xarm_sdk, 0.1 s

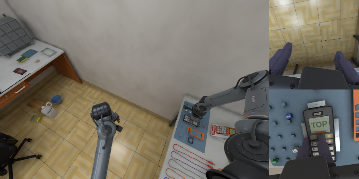R 141 -632 832, -5 -20 -98, -35 92 -17, 20. L 456 -81 1074, 0 0 -100, 0 -100 0, 94. Base. Camera 213 -49 1728, 43 -39 -82, -68 -74 0
right.set_servo_cartesian([141.1, -631.6, 832.3, -170.0, -6.8, -160.3])
right.set_gripper_position(184)
left.set_servo_cartesian([456.3, -80.6, 1073.9, -180.0, 0.0, 0.0])
left.set_gripper_position(850)
base.move(0.0, 0.0, 0.0)

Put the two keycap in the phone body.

right.set_servo_cartesian([141.2, -632.2, 838.4, -170.0, -6.8, -160.3])
right.set_gripper_position(247)
left.set_servo_cartesian([456.2, -80.7, 1073.9, -180.0, 0.0, 0.0])
base.move(0.1, 0.1, 0.0)
